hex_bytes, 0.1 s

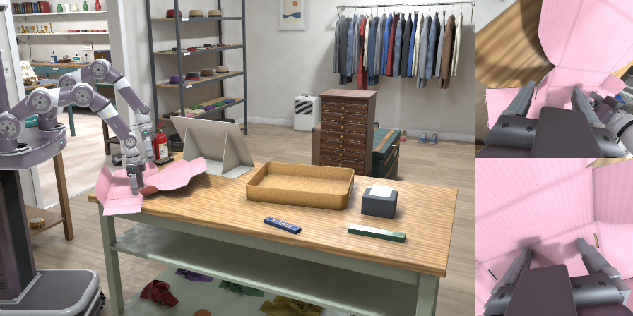R -467 718 1903, 8 100 0, -2 0 -100, 94. L -439 624 2102, 18 92 -34, 15 -36 -92, 74. Base. Camera 1514, -1 30 96, 100 2 0

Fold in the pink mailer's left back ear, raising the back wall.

7FC8047FD800800800000805806800800800800355800800800
